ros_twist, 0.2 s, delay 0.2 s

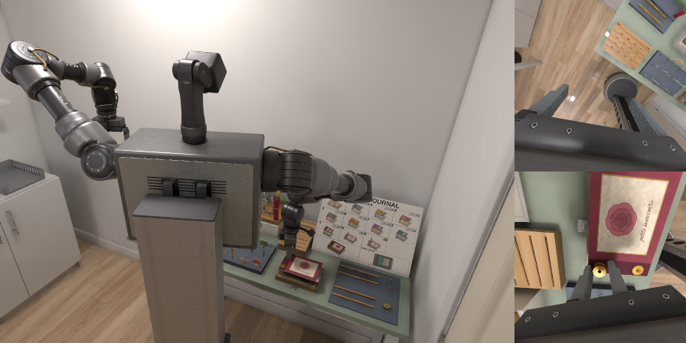R 367 -289 871, 0 0 -100, -100 3 0, 28. L 425 436 1292, 0 0 -100, 0 -100 0, 110. Base. Camera -719 -216 1797, 89 6 -45, 8 -100 3

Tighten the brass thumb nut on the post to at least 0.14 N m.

right_twist: {linear: {x: 0.000, y: 0.000, z: 0.004}, angular: {x: 0.00, y: 0.01, z: 2.26}}
right_gripper: {position: 0.028}
left_twist: {linear: {x: 0.000, y: 0.000, z: 0.000}, angular: {x: 0.00, y: 0.00, z: 0.00}}
left_gripper: {position: 0.110}
cmd_vel: {linear: {x: 0.000, y: 0.000}, angular: {z: 0.00}}
